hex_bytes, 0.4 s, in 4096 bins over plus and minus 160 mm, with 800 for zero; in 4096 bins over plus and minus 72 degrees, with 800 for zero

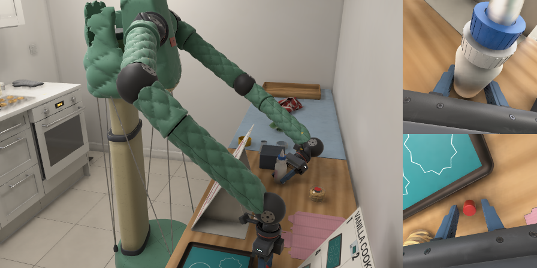R 177 757 810, 0 100 1, 52 0 86, 42. L 326 749 1338, -77 52 -36, -42 0 91, 49. Base. Camera 774, -1 37 93, 100 2 0

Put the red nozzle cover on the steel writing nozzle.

8007FC7FC7FC8047FFE66800800800800800800A54800800800
